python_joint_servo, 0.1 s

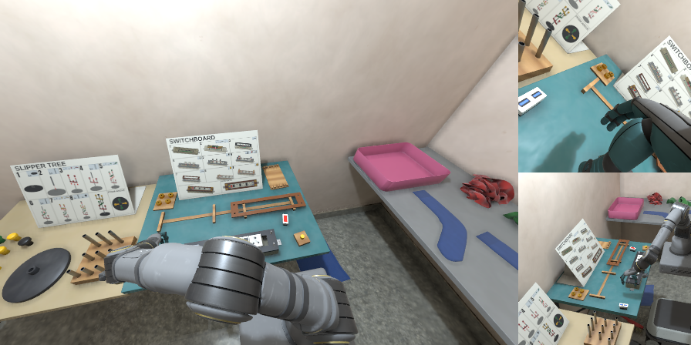R joints -80 35 -13 92 -38 47 95, 312 434 89, -1 0 -100, 100 1 -1, 56, tips 13 5 104, 18 74 105, 3 74 105. Torso joints 518. Base. Head -10 44. Camera 20 146 695, 71 -13 -69, -17 -98 0
arm.servo_j([-1.402, 0.608, -0.221, 1.614, -0.670, 0.816, 1.666])
arm.gripper.move(0.056)
arm.move_thumb(0.013, 0.005, 0.104)
arm.move_index(0.018, 0.074, 0.105)
arm.move_middle(0.003, 0.074, 0.105)
torso.move(0.518)
base.move(0.000, 0.000, 0.000)
head.move(-0.173, 0.766)

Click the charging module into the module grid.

arm.servo_j([-1.366, 0.857, -0.161, 1.231, -0.613, 0.916, 1.568])
arm.move_thumb(0.013, 0.006, 0.104)
arm.move_middle(0.003, 0.074, 0.106)
